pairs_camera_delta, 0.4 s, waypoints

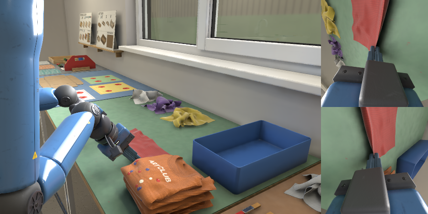R -79 162 805, 53 62 57, 65 -74 19, 2. L -198 101 985, 54 62 57, -65 74 -18, 3. Base. Camera 1209, 0 -95 -32

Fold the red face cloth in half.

R: position x=-1 y=-1 z=-1 rotation rx=-1.2 ry=-0.4 rz=+1.3 grip=+18 | L: position x=-1 y=+0 z=-1 rotation rx=-1.2 ry=-0.4 rz=+1.3 grip=+17 | base forward=+0 left=+0 turn_left=+0.0
